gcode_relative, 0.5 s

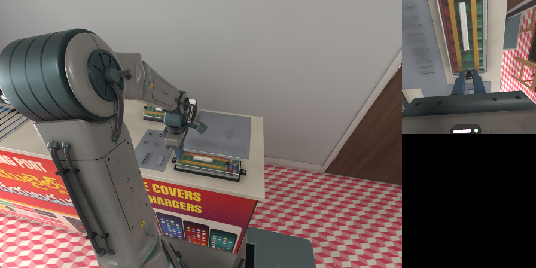R 124 -384 45, 0 1 -100, 0 100 1, 16. Base. Head -77 42. Camera -58 68 583, 16 -72 -68, -98 -22 0

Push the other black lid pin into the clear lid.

G91 G1 X0.1 Y-0.4 Z21.4 A0.0 B0.0 C0.0 S55.5
